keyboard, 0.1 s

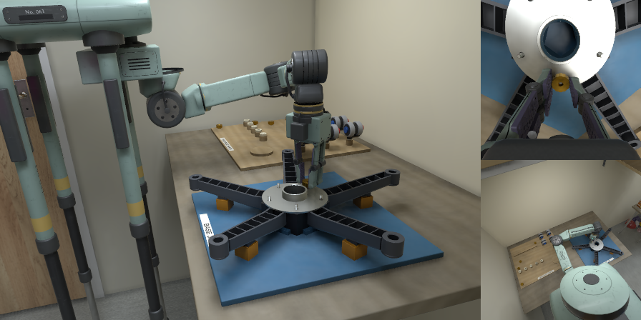R 137 328 748, 0 100 0, -75 0 66, 26. Base. Camera 419, -2 35 94, 100 6 0

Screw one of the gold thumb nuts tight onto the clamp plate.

> e6 x11
